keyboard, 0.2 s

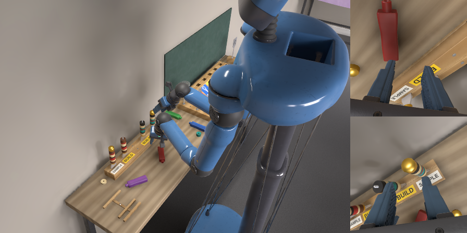R -55 1079 1348, -53 80 28, 75 29 59, 41. L -66 1203 1227, -18 94 28, -98 -19 0, 42. Base. Camera 1296, 2 64 77, 100 -3 0

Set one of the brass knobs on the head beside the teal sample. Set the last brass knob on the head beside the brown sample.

R> d35 r8 w31 k9 e19 j8 L> d25 f2 w20 k5 e19 j3
